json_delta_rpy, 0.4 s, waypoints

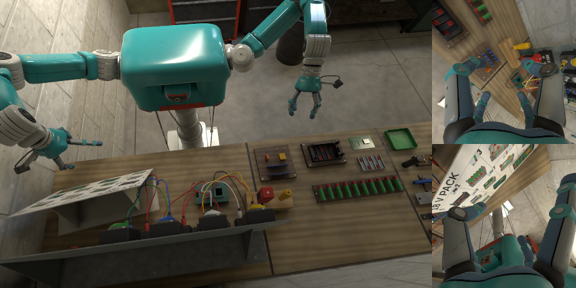R 422 -328 1226, -13 -2 -99, -98 -15 14, 79, tips 0 -46 123, 97 0 108, 0 46 123, -93 0 111. L 338 447 1193, 62 -8 -78, 77 23 59, 78, tips 0 46 123, 46 0 123, 0 -46 123, -46 0 123. Base. Camera 735 82 1860, -41 6 -91, 11 99 1

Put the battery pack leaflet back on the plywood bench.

{"done": true}
